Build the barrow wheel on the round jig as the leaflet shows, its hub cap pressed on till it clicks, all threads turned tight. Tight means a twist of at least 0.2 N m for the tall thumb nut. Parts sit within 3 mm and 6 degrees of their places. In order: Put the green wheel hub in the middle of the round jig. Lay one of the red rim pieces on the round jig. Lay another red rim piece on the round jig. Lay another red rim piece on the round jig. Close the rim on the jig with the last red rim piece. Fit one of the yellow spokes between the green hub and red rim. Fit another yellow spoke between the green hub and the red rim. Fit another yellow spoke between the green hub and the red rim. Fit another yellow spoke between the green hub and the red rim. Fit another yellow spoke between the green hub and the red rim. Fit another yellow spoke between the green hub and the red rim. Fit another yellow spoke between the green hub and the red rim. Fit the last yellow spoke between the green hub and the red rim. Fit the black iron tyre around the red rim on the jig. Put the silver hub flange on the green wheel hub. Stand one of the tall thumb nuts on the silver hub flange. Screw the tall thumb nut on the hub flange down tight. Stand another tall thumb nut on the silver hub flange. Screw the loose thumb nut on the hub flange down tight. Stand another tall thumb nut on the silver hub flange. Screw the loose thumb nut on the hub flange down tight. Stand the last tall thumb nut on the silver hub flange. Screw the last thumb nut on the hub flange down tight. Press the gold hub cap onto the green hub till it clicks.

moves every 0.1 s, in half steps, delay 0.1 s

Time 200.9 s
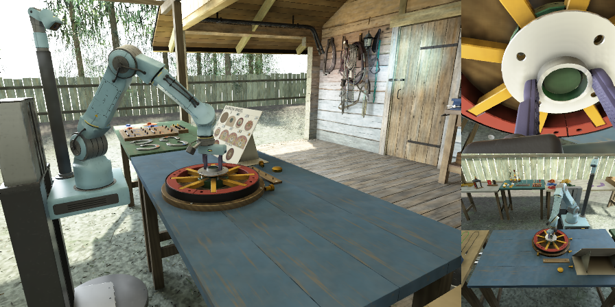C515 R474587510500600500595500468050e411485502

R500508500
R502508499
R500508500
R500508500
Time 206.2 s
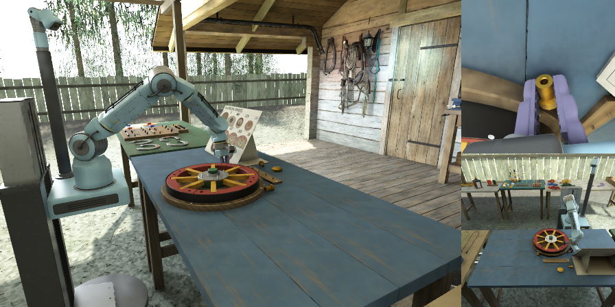C515 R490605562514598486572500570015e433502530

R490452513500506500500
R481446529500512500500
R466466556500520500500
R451492579500528500500
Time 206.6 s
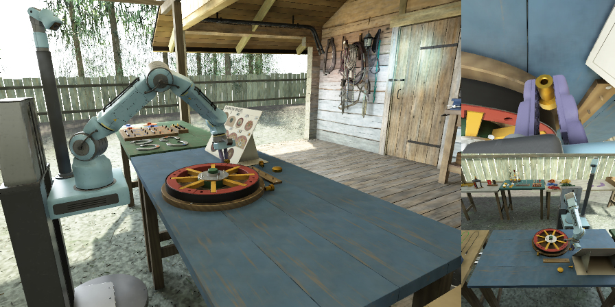C515 R488596565513598485575500566015e429497531

R441508592498534501500
R440512594498538501500
R442516593500536500500e497512563
R443518591500534500500
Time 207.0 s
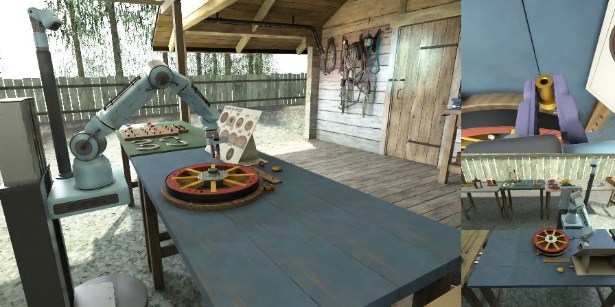C515 R476596583509598482589501545015e427496546

R453526572500528500500
R467532554500520500500
R483530528500510500500
R495524508
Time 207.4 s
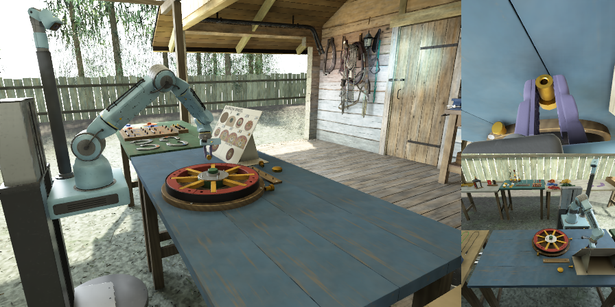C515 R465602600504598480597501525015e427501559

R500512500
hold
hold
R500500500500500500511
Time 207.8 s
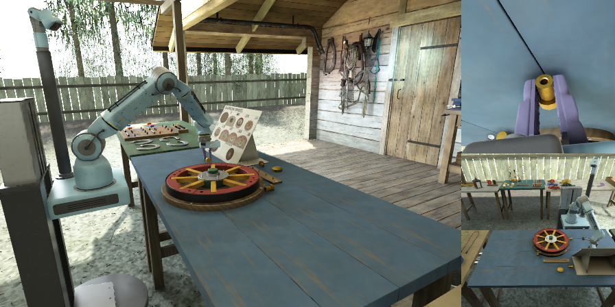C515 R465605601504598480597501524015e428502559

hold
hold
hold
R499496498
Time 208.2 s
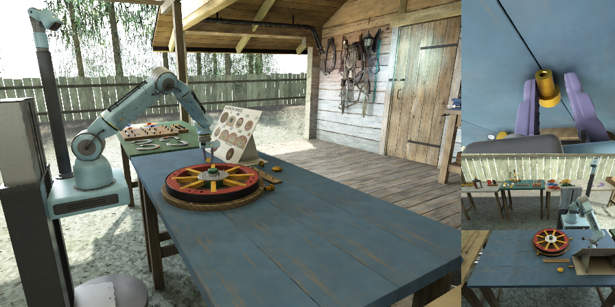C515 R465605601504598480597501524026e428502559

R497484497
R492466501503500501500
R487444511507500502500
R481434529514500503510
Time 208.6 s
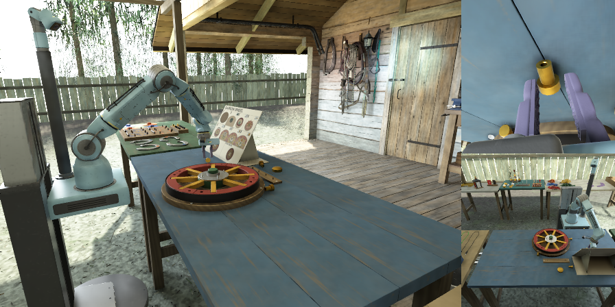C515 R463598601504598482597501524026e425498557

R467446560528500506500
R453466585540500510500
R444480599547500512500
R439486603550500513500e518510476
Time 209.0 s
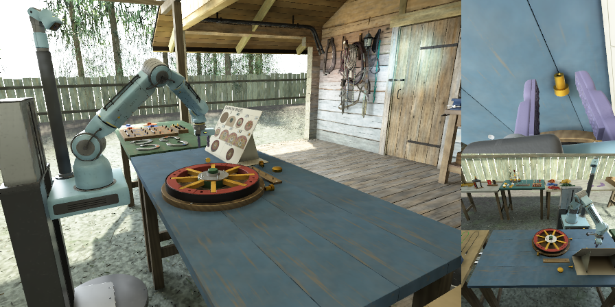C515 R455589615498600505597500525036e422494553

R446496592544500513500e527520481
R458504574536502510500
R473512547524502506500
R488514520512500504500
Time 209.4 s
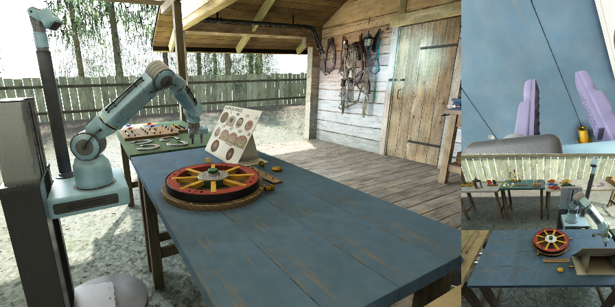C515 R444588633491594534597501524036e426497550

R498512505
hold
hold
hold
B500499500
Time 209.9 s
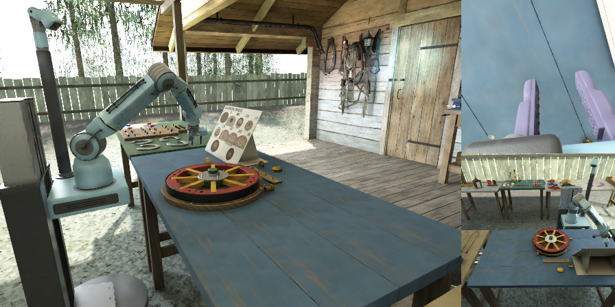C515 R444590635490592537597501524036e428499550

B500492500
B500480500
B500466499
B500454499
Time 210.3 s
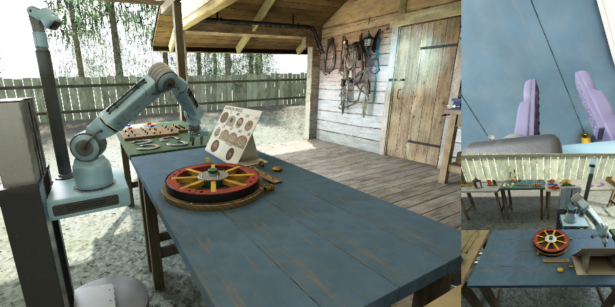C515 R446590630490592537597501524036e430499546

B500446499
B500443500
B500445500
R498500501 B500450499
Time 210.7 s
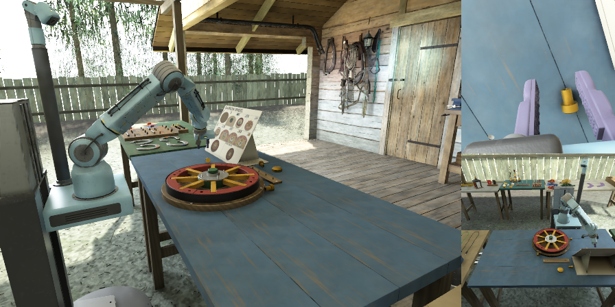C515 R458590605490592537597501524036e442499521

B500460499
B500473500
B500487500
hold
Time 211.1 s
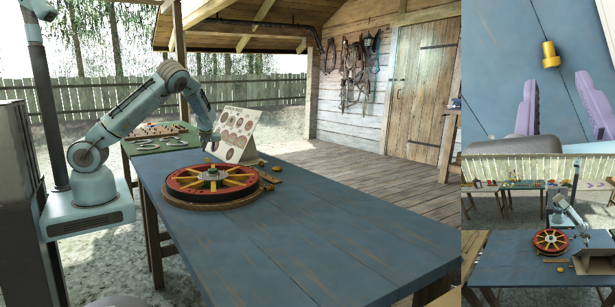C515 R464590593490592537597501524036e448499509

hold
hold
hold
hold
R499510503493498498500
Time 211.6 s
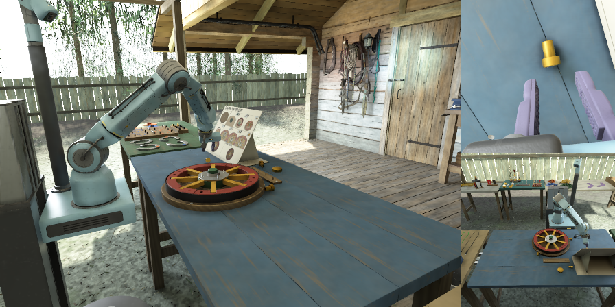C515 R464590594490592537597501524036e448499509

R498522507483498496500
R498536511474496493500
R498542511471496492500
R499544509478496493500
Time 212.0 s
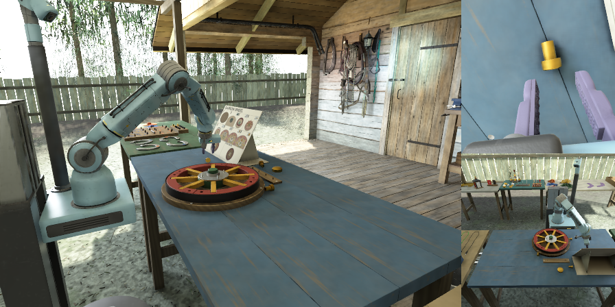C515 R463596595493597523597501526036e445501521

R500540506490498495500
R503532503
R501524504500500500464
R500514500
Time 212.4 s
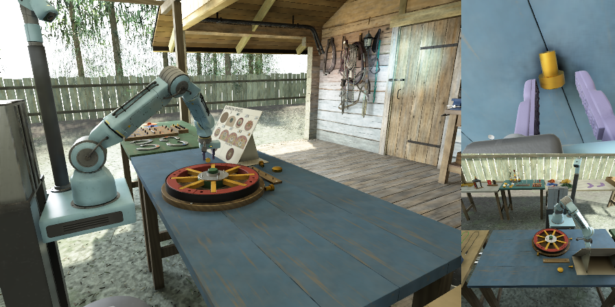C515 R463603596495599516596500527036e446504526

hold
hold
hold
hold
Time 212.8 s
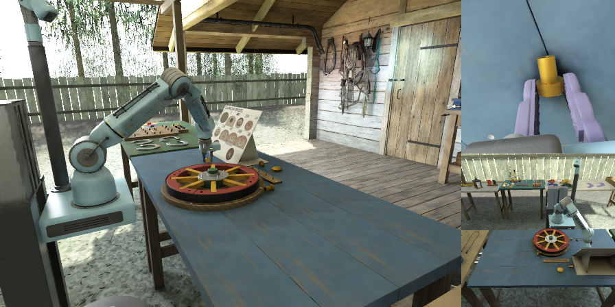C515 R463605597495599516596501527025e446505526

R500496500
R500482500
R501466497
R502446482492500497500
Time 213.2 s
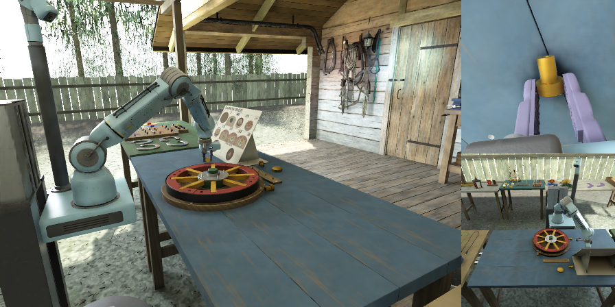C515 R463603597495599516596501527024e446504526

R503434463483502496500
R506440431467502491500
R511458401453502488500
R512466386448502488500
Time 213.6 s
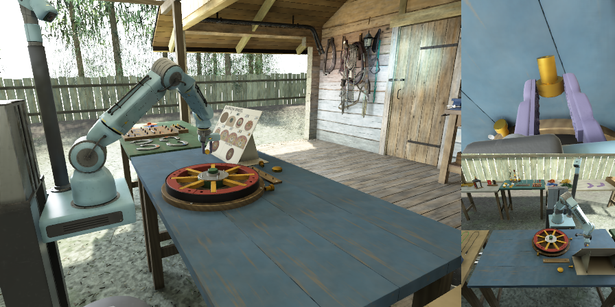C515 R465591588499600502597500526024e439495523

R512466377443504486500
R512468375441504486500e467476509
R511468378441502486500e473482508
R512466375441502486500e476488509
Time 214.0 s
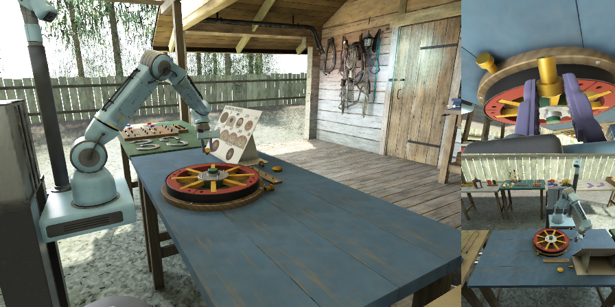C515 R467584562509592463597501524024e430487524

R511464380441504486500
R511464380442504488500
R510466382444502488500
R508474394449502490500
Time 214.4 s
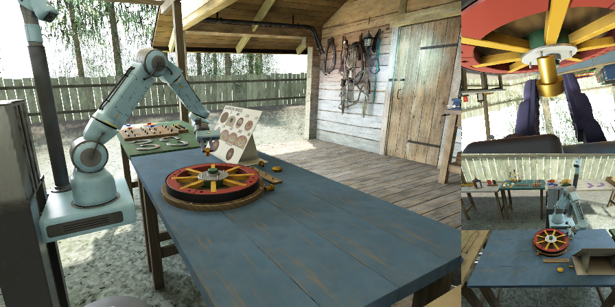C515 R470576535515567427598500521024e425485526

R508488411454502492500
R505516442468502495500
R503538469483500496500
R502538489
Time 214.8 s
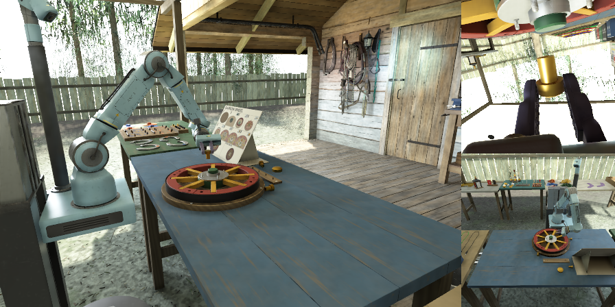C515 R472574516517540410598501519024e427488530

R499528498
R500514500500500500500
hold
R500500500
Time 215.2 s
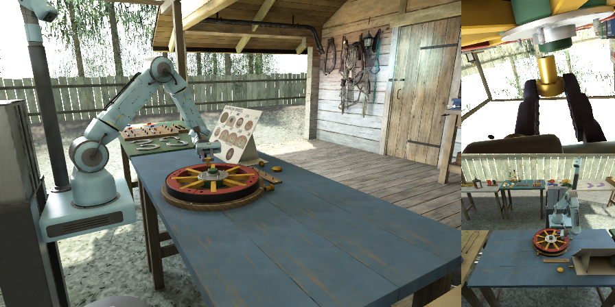C515 R472580515518538409598500520024e430492532

hold
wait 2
R500502500
R500506500499500503500
R501508502
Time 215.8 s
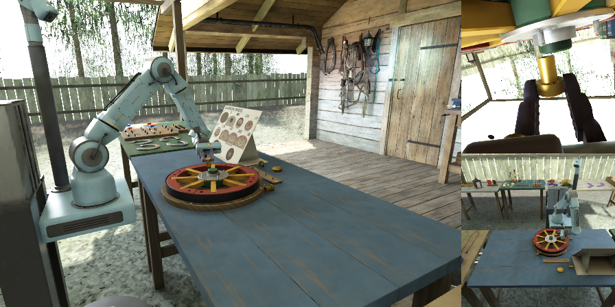C515 R472581515518538409598500520024e430492532

R501510502498500501500
R501512502498500501500
R500512500
R500510500
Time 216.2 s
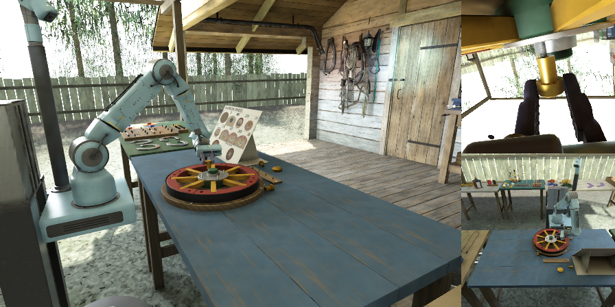C515 R472583515518537409598502520024e432494534

R500512500
R500512500
R500510500
hold
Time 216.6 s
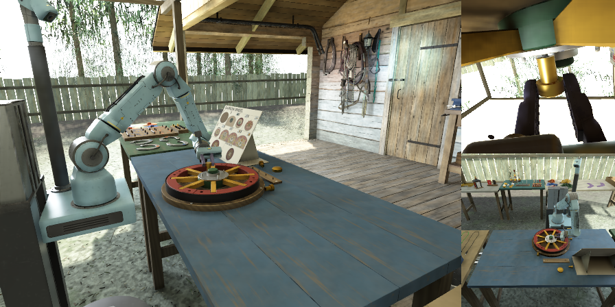C515 R472585515518537409598502519024e433496535

R500500500
hold
hold
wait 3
R500500500500500500510
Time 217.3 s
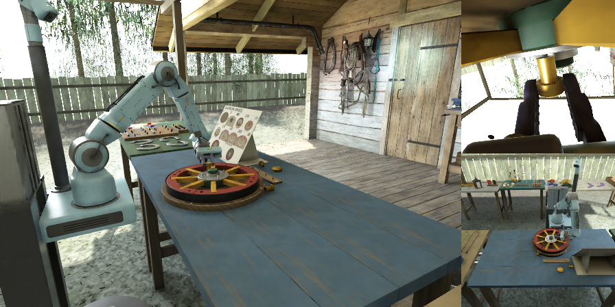C515 R472585515518537409598502520024e433496534

hold
hold
hold
R498500501504500500500
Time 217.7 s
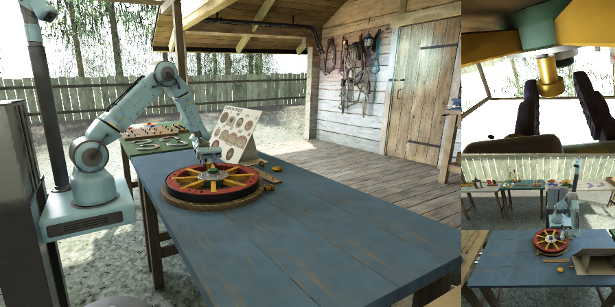C515 R472585515518537409598502519034e433496535

R496500500514500503500
R495502498528500506500
R497504497544500509500
R499504498556500511500
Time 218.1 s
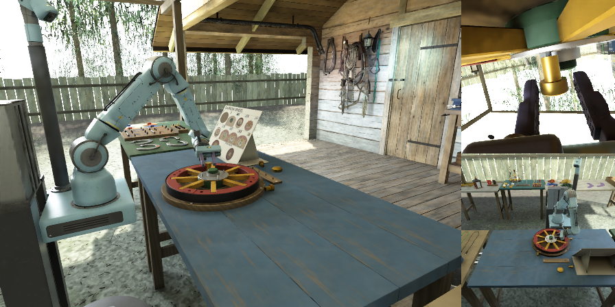C515 R471586515516555418598502520034e431489525

R501502502565500511500
R500500504565500511500
R500500504565502513500
R500500504565502513500
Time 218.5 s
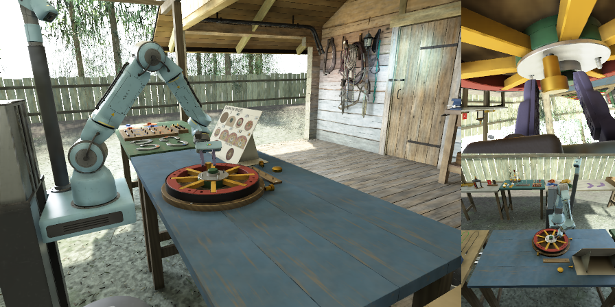C515 R471586516508588453598502520034e426479505

R500500504562500510500
R500496504557498510500
R501494502545490510500e491494439
R502498499531476509500
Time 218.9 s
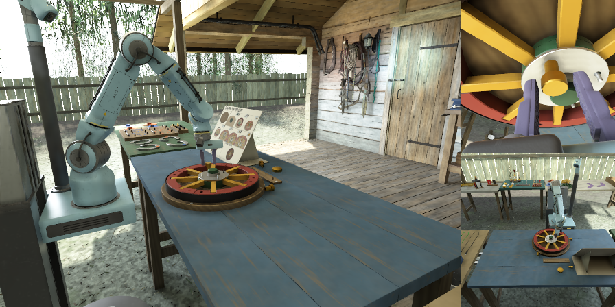C515 R471585517502599489598501522034e423476491

R501500497517454506500
R503502492507448502500
R503502497502468499500
R500500500500490500500
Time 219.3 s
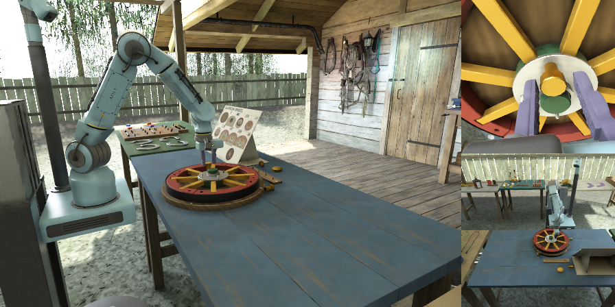C515 R471585516500600501586500551034e424476483

hold
hold
R499500513
R498500529
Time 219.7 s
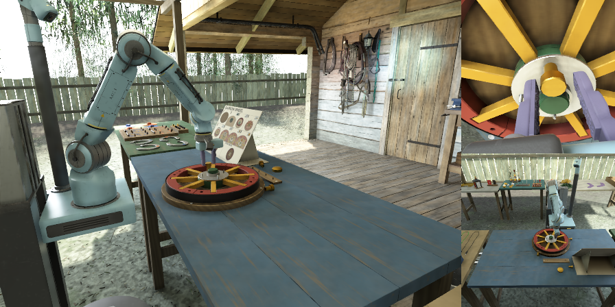C515 R471585517499600501585500552034e424477483

R506502532
R522502530500498500500
R536502520
R535500508
